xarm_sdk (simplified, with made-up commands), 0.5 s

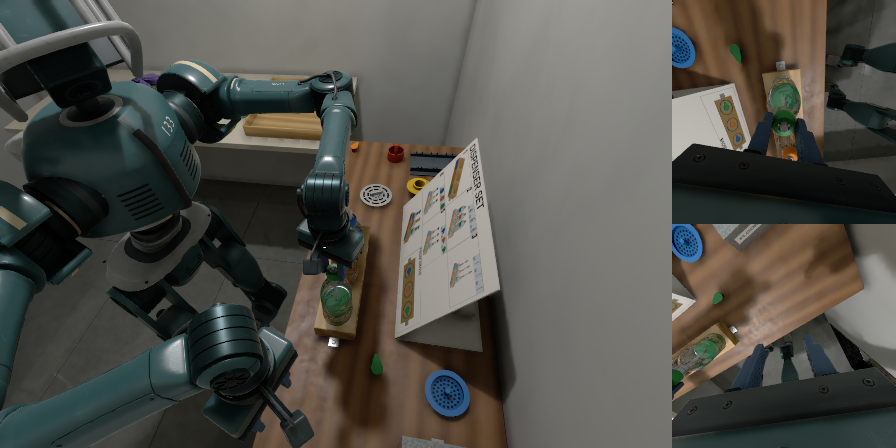R 500 -238 1105, 0 1 -100, -8 -100 -1, 52. L 471 21 1055, 0 0 -100, -100 9 0, 30. Base. Camera 661 -300 1624, -31 57 -76, 90 43 -5
right.set_servo_cartesian([499.5, -238.2, 1104.6, -179.6, -0.1, -4.4])
right.set_gripper_position(404)
left.set_servo_cartesian([470.5, 21.1, 1054.6, -180.0, -0.2, -95.2])
left.set_gripper_position(235)
base.move(0.0, 0.0, 0.0)

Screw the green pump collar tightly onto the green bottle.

right.set_servo_cartesian([499.7, -238.2, 1104.4, -179.6, -0.1, -4.4])
left.set_servo_cartesian([470.6, 21.3, 1047.6, -180.0, -0.1, -95.2])
left.set_gripper_position(205)
